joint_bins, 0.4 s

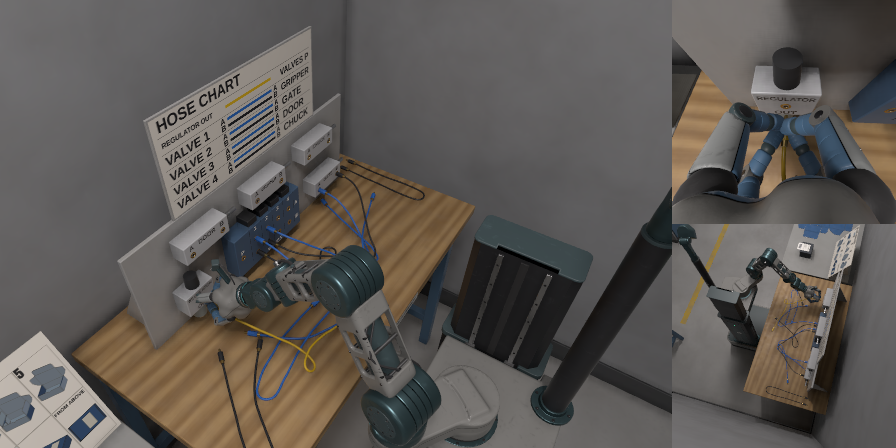R joints 34 68 26 115 -11 -10 124, 143 -643 126, 3 -77 -64, -72 43 -54, 12, tips 0 -11 151, 5 0 149, 0 20 156, -13 0 153. Torso joints 579. Base. Camera 645 41 1146, -62 -39 -69, -54 84 1

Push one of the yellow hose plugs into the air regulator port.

134 123 130 119 124 140 125 0 128 128 128 128 128 128 128 128 128 128 128 128 128 128 128 128
